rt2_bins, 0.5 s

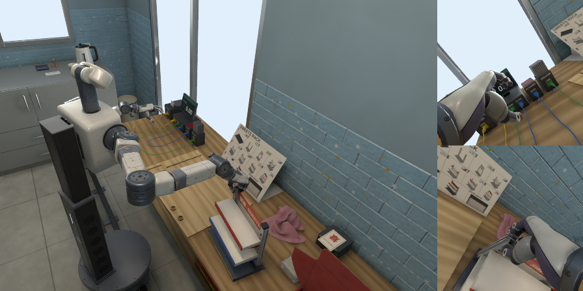R 350 -644 271, 5 -2 -100, 94 -35 5, 17, tips 17 28 124, 23 61 125, 5 60 124, -10 43 56, -22 42 51. L 588 241 191, 53 -31 -79, -73 32 -61, 70, tips 15 -5 125, 24 -89 126, 7 -89 125, -10 -40 66, -22 -39 60. Base. Camera -458 -1179 1176, 64 52 -57, 67 -74 6

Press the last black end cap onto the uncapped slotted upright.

0 128 128 128 128 128 128 131 127 118 128 129 140 129 129 140 129 128 125 133 129 125 133 128 128 128 128 128 128 70 128 128 128 128 128 128 128 128 128 128 128 128 128 128 128 128 128 128
